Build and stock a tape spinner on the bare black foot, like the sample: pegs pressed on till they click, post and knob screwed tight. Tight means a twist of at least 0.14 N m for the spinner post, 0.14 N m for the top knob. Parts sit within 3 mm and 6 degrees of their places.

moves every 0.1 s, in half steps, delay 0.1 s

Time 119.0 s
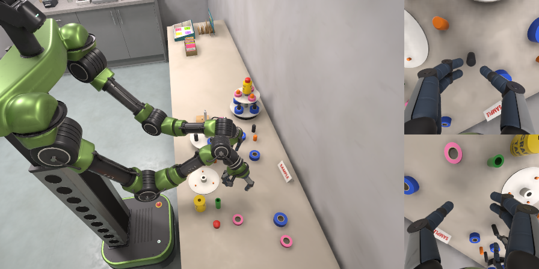C547 R524727387500600500409500541067t500457645i512542646m488542647e431707379 L525739443499600500573500568030t500524645i512477647m488477646e431695458

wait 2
L496520500
L496544500
L496564502500500498500
L498566502t500496500i500505500m500503500
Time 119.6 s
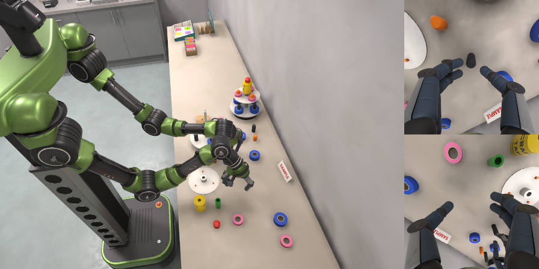C547 R524727387500600500409500541067t500457645i512542646m488542647e431707379 L525742443499600500573501569030t500524645i512477647m488477646e431695458

L498556502t500489500i500511500m500511500
L498540500t500491497i500508498m500507499
L498520500t500498500i500503499m500501500
Lt500498500i500503500m500501500
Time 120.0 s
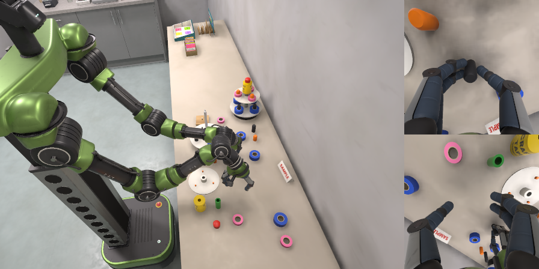C547 R524727387500600500409500541067t500457645i512542646m488542647e431707379 L525753443500600500573500569015t500516645i512484647m488483646e430696459

Lt500483493i500514495m500514495
Lt500472485i500523490m500523491
hold
L498498502m500522490
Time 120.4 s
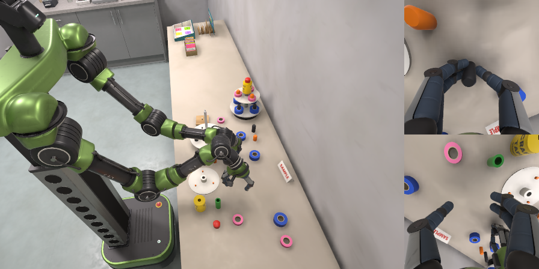C547 R524727387500600500409500541067t500457645i512542646m488542647e431707379 L525754443500600500573500568011t500513644i512487646m488484646e430696459

Li500522490m500523490
Lt500475486i500523489m500524489
hold
L498496502t500473485i500524488m500525488
L498478502m500526488
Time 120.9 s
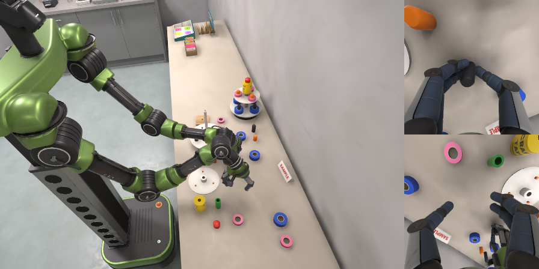C547 R524727387500600500409500541067t500457645i512542646m488542647e431707379 L525754443500600500573500568010t500513643i512487646m488484646e430696459

L498458502t500472484i500525487m500527487
L498434500496500500500i500526487
L498420500494500502500t500471483m500528486
L498418502490500501500t500471482i500527486
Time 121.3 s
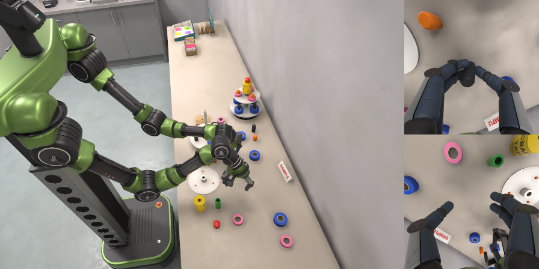C547 R524727387500600500409500541067t500457645i512542646m488542647e431707379 L525746443500600499573501568010t500513643i512487646m488484646e430696459

L498426504488502503500
L498446504490502503500t500469481m500529484
L498462502492500501500i500528485m500530484
L498480500
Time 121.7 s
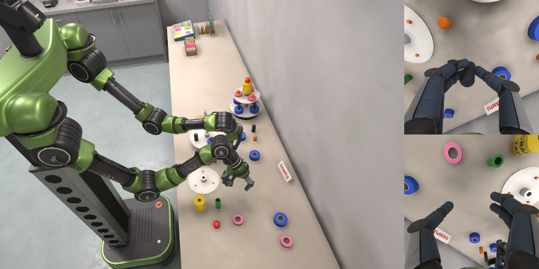C547 R524727387500600500409500541067t500457645i512542646m488542647e431707379 L525734443499600493573506568009t500512643i512487646m488484646e431695460

L498490500498500500500t500468480i500529484m500531483
hold
hold
B501501500
B506508500
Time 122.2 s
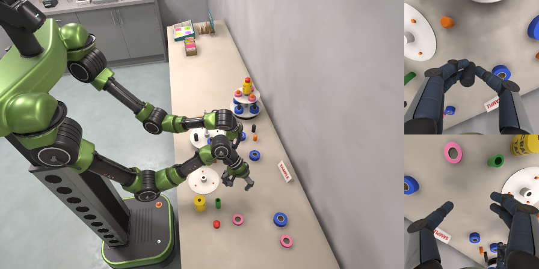C547 R524727387500600500409500541067t500457645i512542646m488542647e431707379 L525733443499600491573507568009t500512643i512487646m488484646e432695460

R498498502 B516519500
B524528500
B527531500
B522527500
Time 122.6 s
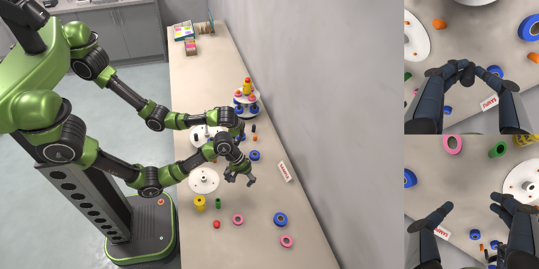C547 R528726394500600500409500542067t500457645i512542646m488542647e436707386 L530732449499600492573506568009t500512643i512487646m488484646e437695468

B513515500
hold
hold
hold
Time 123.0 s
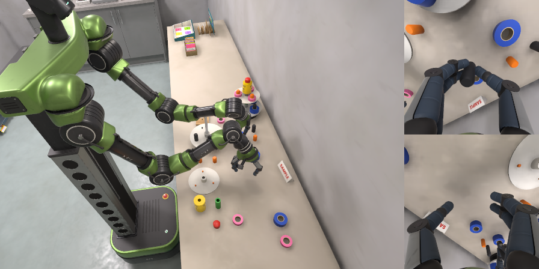C547 R535727405499600499409500541067t500457645i512542646m488542647e441707395 L537733461498600490573508568009t500512643i512487646m488484646e442695476

L500500502
Lt500469481
hold
hold
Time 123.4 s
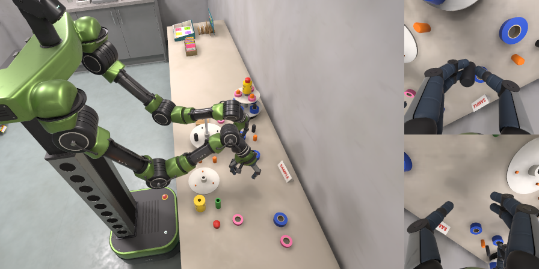C547 R533727402500600500409500541067t500457645i512542646m488542647e441707394 L535732458499600491573507568009t500512643i512487646m488484646e442695475

hold
hold
hold
hold
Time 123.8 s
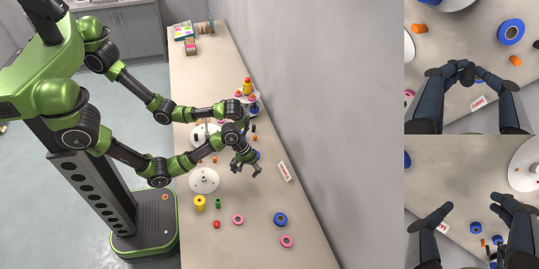C547 R534727403500600500409500541067t500457645i512542646m488542647e441707394 L535732459499600491573507568009t500512643i512487646m488485646e442695476

L484496523
L469490546
L447486573
L436480588m500532482
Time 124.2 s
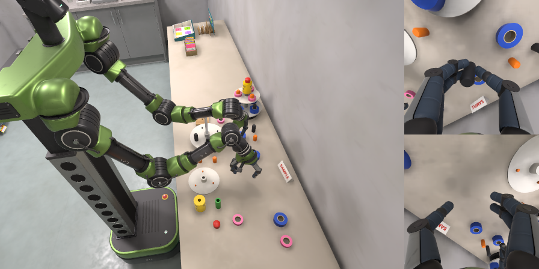C547 R534727403500600500409500541067t500457645i512542646m488542647e441707394 L533732462498600491573507568009t500512643i512487646m488485646e440697477

L427480599
L427480603
L427482603
L425482601
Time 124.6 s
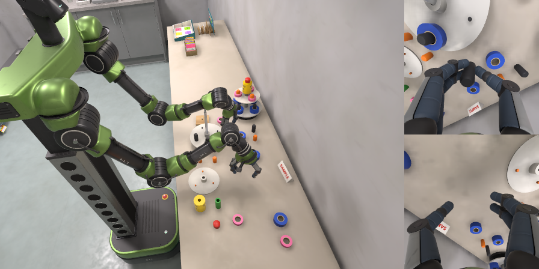C547 R534727403500600500409500541067t500457645i512542646m488542647e441707394 L522729478499600491573507568009t500513643i512487646m488485646e430705485

L419482597
L410486584
L398496555
L390508525
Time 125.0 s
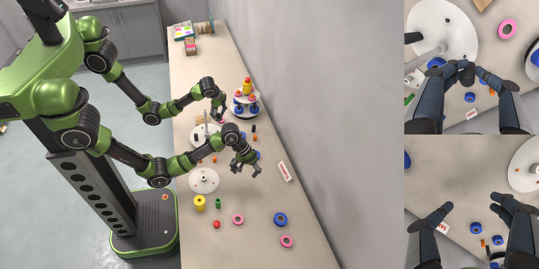C547 R534727403500600500409500541067t500457645i512542646m488542647e441707394 L508726496499600491573507568009t500513643i512487646m488485646e419711492

L398518497t500470482
L413526484
L441530484500500502500
L465530490
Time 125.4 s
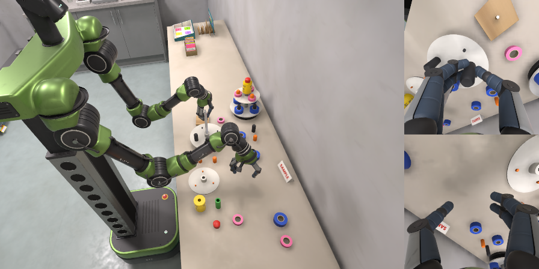C547 R534727403500600500409500541067t500457645i512542646m488542647e441707394 L490728498499600491573507568009t500513643i512487646m488485646e403717493

hold
L494510498
hold
hold
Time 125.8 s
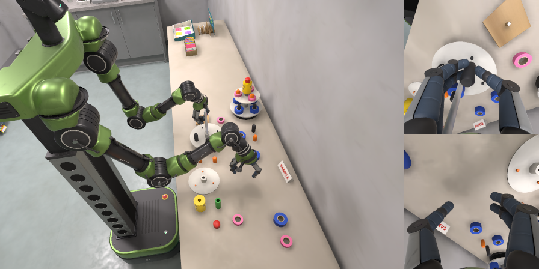C547 R534727403500600500409500541067t500457645i512542646m488542647e441707394 L485732497499600491573507568009t500513643i512487646m488485646e398718493

L498498500
hold
hold
L498516502498500502500
L498532502496500504500t500470483m500532481
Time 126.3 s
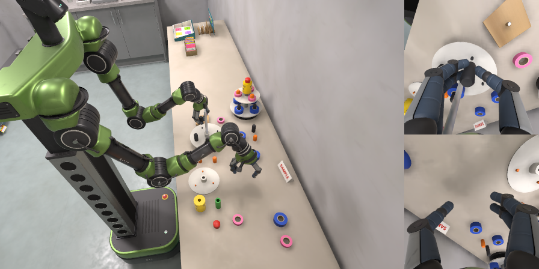C547 R534727403500600500409500541067t500457645i512542646m488542647e441707394 L485733497498600491573508568009t500513643i512487646m488485646e398718493

L498542502496500504500
L500542502
L500540500
L500538498
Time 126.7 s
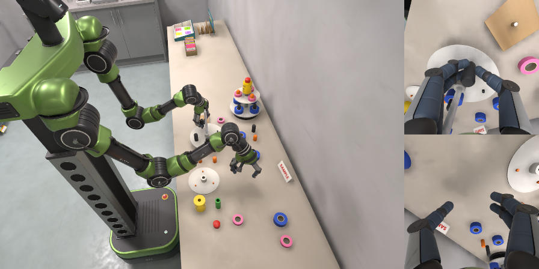C547 R534727403500600500409500541067t500457645i512542646m488542647e441707394 L485740497496599489573511567009t500513643i512488646m488485645e396718494

L498534496
L498532496
hold
L498522498t500467478i500528485m500528486
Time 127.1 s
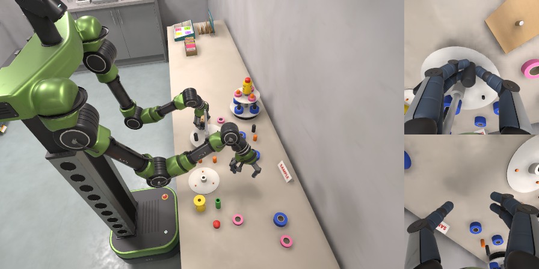C547 R533727403500600500409500541067t500457645i512542646m488542647e441707394 L486745497497599489573510568009t500513643i512488645m488485645e394718494

hold
hold
hold
R515502481 L496506498
R533508460 L496498498t500475486i500522490m500523491
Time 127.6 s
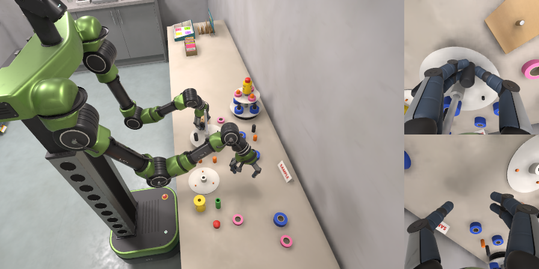C547 R534727403500600500409500541067t500457645i512542646m488542647e441707394 L486745497497599489573510568009t500512642i512487645m488484645e394718494

R552514435500502500500 L496496498t500491496i500508497m500508497
R563518420 L498496498t500501500i500499500m500499500
R570518408 L496498498500500500500t500502500i500498500m500498500
R574520405500502498500 L496496498t500502500i500497500m500497500
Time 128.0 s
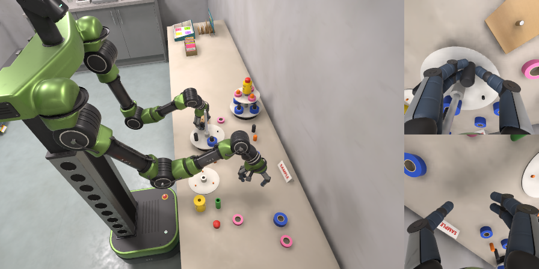C547 R544730391499600500409499542067t500457645i512542646m488542647e446704391 L486744497496599489573511568013t500514643i512485646m488483646e394718494

R574520405500504498500 L498476498t500503500i500496500m500497500
R574522405 L498452500t500507501i500492500m500495500
R574524407 L496430504t500508502
R572530411500502498500 L487424513502498500500t500506502i500495501m500498501
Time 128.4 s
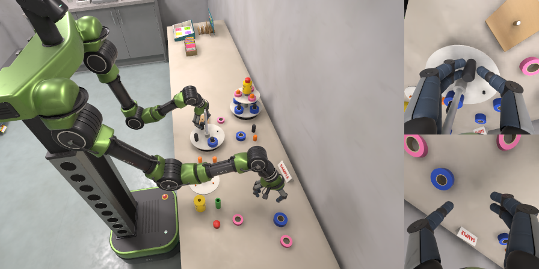C547 R557734374499600500410499544067t500457645i512542646m488542647e456697384 L485739497496599489573511568023t500519643i512480646m488478646e395718494

R559540426 L472438530502496500500i500498501
R542548445498502498500 L456456551504492500500
R522546469 L459466577506490498500
R509538487 L474468596508486499500
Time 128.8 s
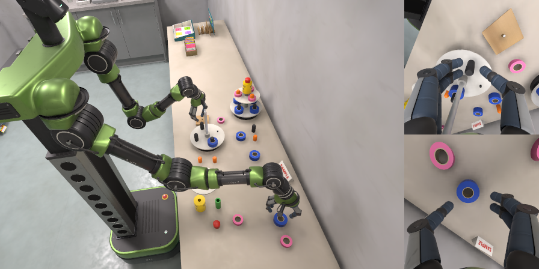C547 R568742361499600500411499545067t500457645i512542646m488542647e465688378 L481729503497599490571509570030t500524645i512476647m488477647e397718494

R502522498 L501466608508486499500
R500510500 L525466610510486499500
L541470609510488499500
L543476603510488499500
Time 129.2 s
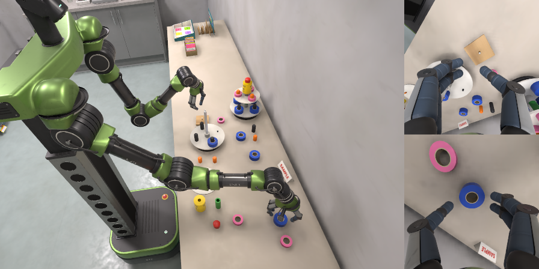C547 R569746360500600500411500545067t500457645i512542646m488542647e467686377 L482723522499600495565505576030t500524645i512476647m488477647e400717497

L536496589508488499500
L528516568506490498500m500499500
L515528541504492498500
L507530520504496498500
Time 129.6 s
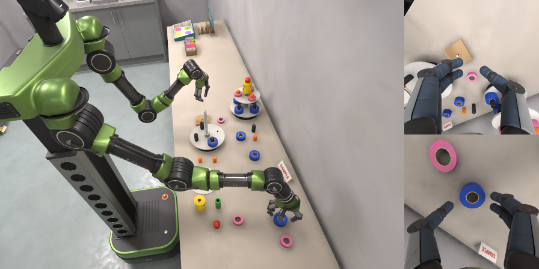C547 R569746360500600500411500545067t500457645i512542646m488542647e467686377 L488723537499600499559501580030t500524645i512476647m488477647e409715502

L500520506
L498510500
hold
hold
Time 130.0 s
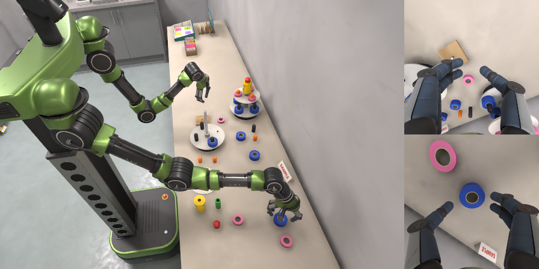C547 R569746360500600500411500545067t500457645i512542646m488542647e467686377 L489726539500600500558500581030t500524645i512476647m488476647e408715502

hold
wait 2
R496520500
R496540500502502500500t500505500i500496500m500496500
R496548500t500511500i500489500m500489500
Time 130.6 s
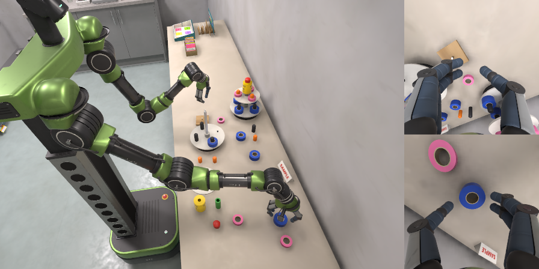C547 R569748360500600500411500545067t500457645i512542646m488542647e467686377 L489726538500600500558500581030t500524645i512476647m488476647e408715502

R498538500t500504500i500497500m500497500
R498522500t500502500i500498500m500498500
Rt500501500i500499500m500499500
R496500500t500505500i500495500m500495500
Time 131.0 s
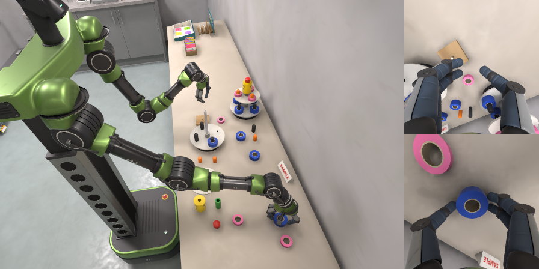C547 R569754360500600501411499546055t500464645i512536647m488536647e468685377 L489727538500600500558500581030t500524645i512476647m488476647e408715502

Rt500503500i500497500m500497500
hold
Rt500506499i500496499m500496499
Rt500510498i500492499m500493499
Rt500510498m500493499
Rt500511498i500490499m500491499
R496494502
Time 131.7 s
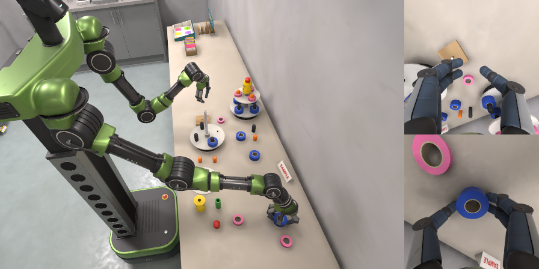C547 R569754360500600501411499546048t500468645i512533647m488532646e468685377 L489727538500600500558500581030t500524645i512476647m488476647e408715502

R496472504i500490498
R491448507
R476436524500496498500
R455438545500494500500
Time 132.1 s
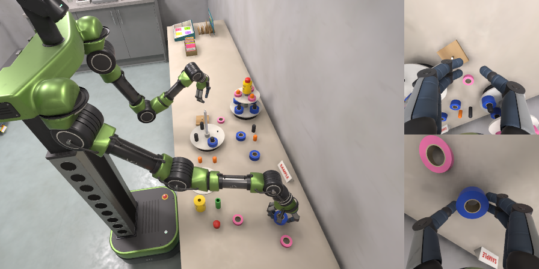C547 R568749361500600500411500545048t500468645i512533647m488532647e467686377 L489727538500600500558500581030t500524645i512476647m488476647e408715502

R433454570500492500500
R422466583500492500500
R414478592500490500500
R412480594500490502500
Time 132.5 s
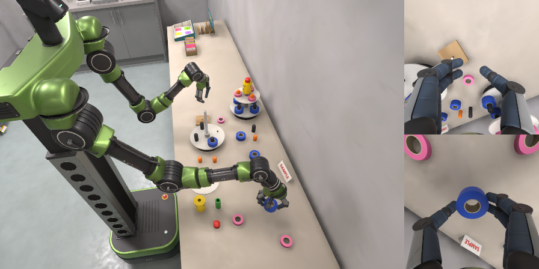C547 R557741373501600500409501541048t500468645i512533647m488532647e456697382 L489726538500600500558500581030t500524645i512476647m488476647e408715502

R412482594500490502500
R412482594500490502500
R412482594500490502500
R414482594500490502500
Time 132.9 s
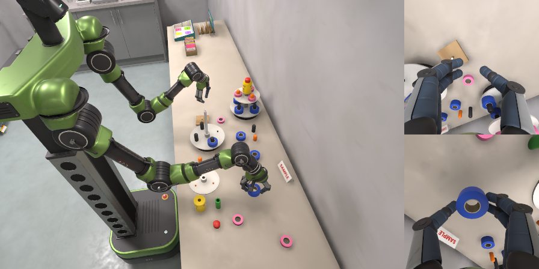C547 R541738390501600500406501535048t500468645i512533647m488532647e443706388 L489727538500600500558500581030t500524645i512476647m488476647e408715502

R414482594502490502500
R414482594502490500500
R412480594502490500500
R412480592500490502500
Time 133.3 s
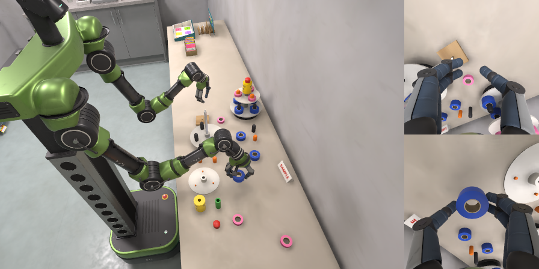C547 R526735407501600500404501529048t500468645i512533647m488532647e432711393 L489727539500600500558500581030t500524645i512476647m488476647e408715502

R414480592500490502500
R414482592500490502500
R414482594500488500500
R414482592502490500500
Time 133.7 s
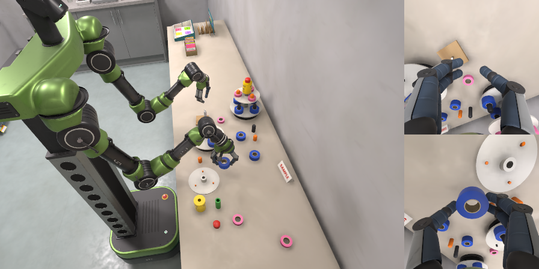C547 R511731424500600500403501523048t500468645i512533647m488532647e423714396 L489727539500600500558500581030t500524645i512476647m488476647e408715502

R412482592502490502500
R414480592502490502500
R414480592500490502500
R414480592500490500500
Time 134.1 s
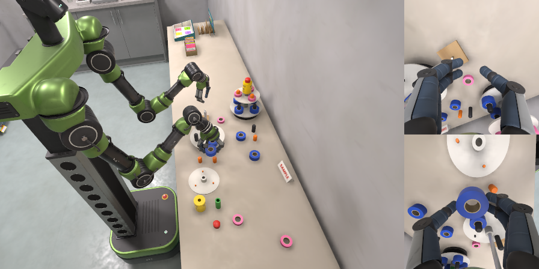C547 R495728441500600500401500517048t500468645i512533647m488532647e417715400 L489727539500600500558500581030t500524645i512476647m488476647e408715502

R414482592500490500500
R414482592502490500500
R412482592502490502500
R414482588500490502500
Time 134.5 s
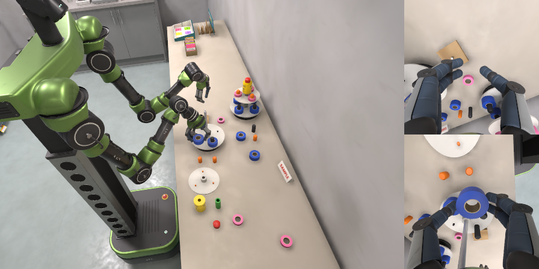C547 R480725458501600500401501511048t500468645i512533647m488532647e414715404 L489727539500600500558500581030t500524645i512476647m488476647e408715502

R422488581500490502500
R433496570502492502500
R453508549502494500500
R470514528502496500500
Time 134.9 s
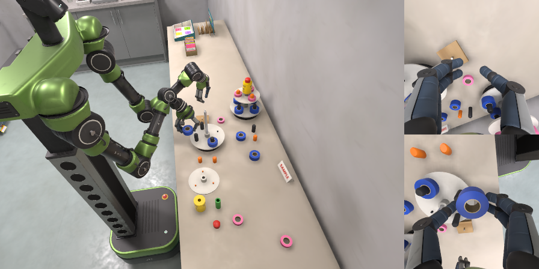C547 R467724473500600500400500505048t500468645i512533647m488532647e412714411 L489727539500600500558500581030t500524645i512476647m488476647e408715502

R485512511
hold
hold
hold
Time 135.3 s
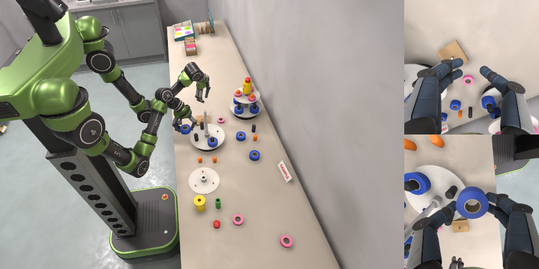C547 R464726476500600501400500504048t500468645i512533647m488532647e410714411 L489727539500600500558500581030t500524645i512476647m488476647e408715502

hold
hold
R500500496
R500500494
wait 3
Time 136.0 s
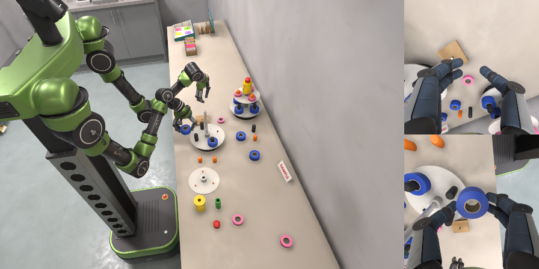C547 R464726475500600501400500504048t500468645i512533647m488532647e410714411 L489727539500600500558500581030t500524645i512476647m488476647e408715502

R522500495
R549502493500498502500
R567504490
R567508490
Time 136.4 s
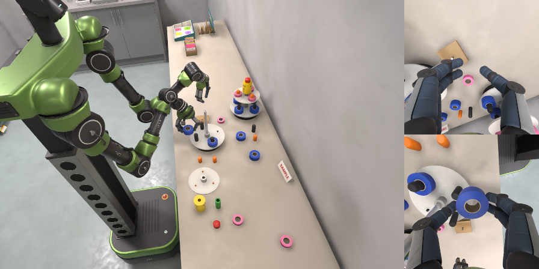C547 R470726475499600500400499503048t500468645i512533647m488532647e412714411 L489727539500600500558500581030t500524645i512476647m488476647e408715502

R547518493
R524526496
R506536496
R498544496500500500500
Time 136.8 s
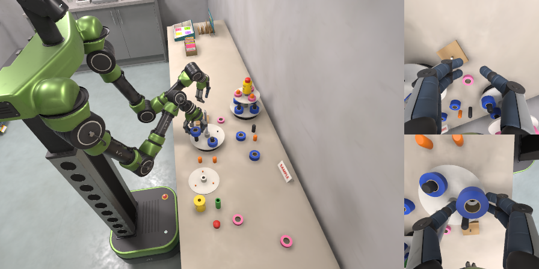C547 R478730474499600500400499503048t500468645i512533647m488532647e415713412 L489727539500600500558500581030t500524645i512476647m488476647e408715502

R498556498
R498562496
R501552492500504500500
R503532488500510500500
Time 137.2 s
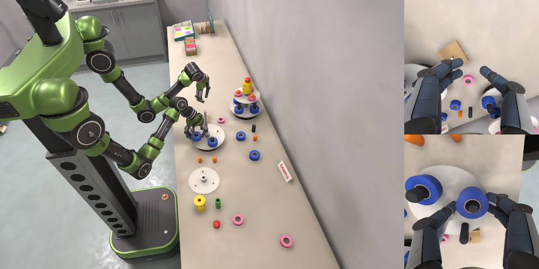C547 R478740474498600500400498503048t500468645i512533647m488532647e413714409 L489727539500600500558500581030t500524645i512476647m488476647e408715502

R507514484502516498500
R509506483500522498500
R509500483500524500500
R509498485500524500500
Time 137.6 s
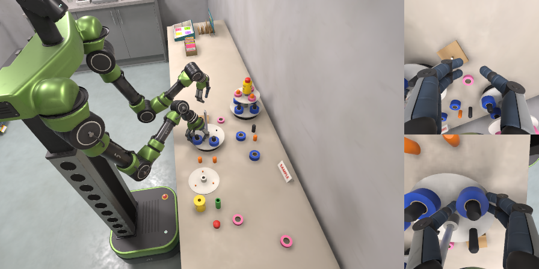C547 R479743471499600500401499513048t500468645i512533647m488532647e413715408 L489727539500600500558500581030t500524645i512476647m488476647e408715502

R507498486500524500500
R507498488500524500500
R507498488500524500500
R509498489500524500500
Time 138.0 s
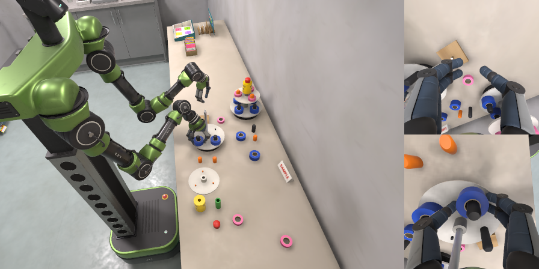C547 R481743469499600501404499528048t500468645i512533647m488532647e414714408 L489727539500600500558500581030t500524645i512476647m488476647e408715502

R509498489500524500500
R511498489500522500500
R515498487500516500500
R523500484
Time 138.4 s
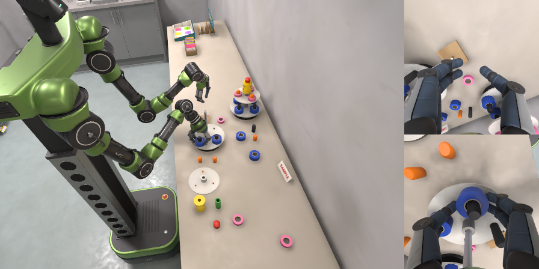C547 R483743467499600501409498541048t500468645i512533647m488532647e416714410 L489727539500600500558500581030t500524645i512476647m488476647e408715502

R529498482500496500500
R529498484500486500500
R525498490500480498500
R520498493500478498500
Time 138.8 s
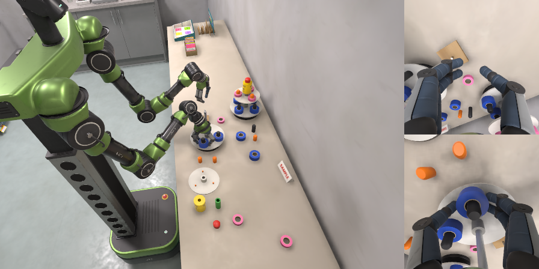C547 R488743465498600501408498539048t500468645i512533647m488532647e417713410 L489727539500600500558500581030t500524645i512476647m488476647e408715502

R516498495500476498500
R516498495500476500500
R514498497500476500500
R512498497500476500500
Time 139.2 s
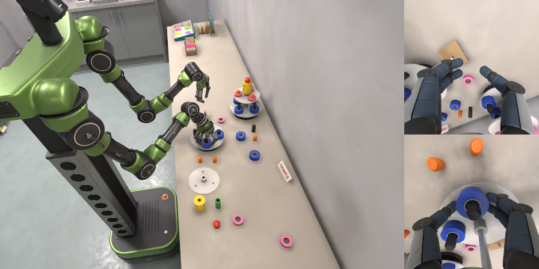C547 R491743464499600500403499525048t500468645i512533647m488532647e418713409 L489727539500600500558500581030t500524645i512476647m488476647e408715502

R512498499502476500500
R512500499502476500500
R512500499500476500500
R510498499500476498500
